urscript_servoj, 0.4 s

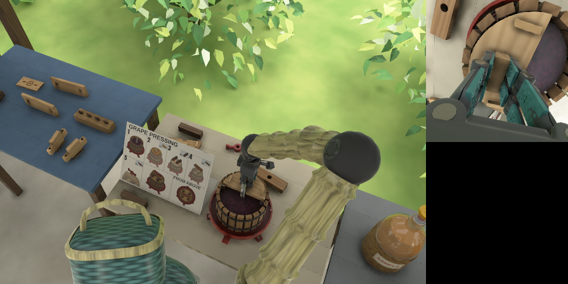R joints 148 25 15 123 131 39 150, 616 -234 976, 1 0 -100, -95 30 -1, 20. Torso joints 632. Base. Camera -107 -193 2207, 58 8 -81, 14 -99 0
servoj([2.5758, 0.4276, 0.2620, 2.1414, 2.2809, 0.6773, 2.6125])
rq_move(210)
set_torso([0.632])
set_base([0.000, 0.000, 0.0000])

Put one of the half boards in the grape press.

servoj([2.5582, 0.4205, 0.2565, 2.1407, 2.2706, 0.6571, 2.6192])
rq_move(255)
set_base([0.000, 0.000, 0.0001])
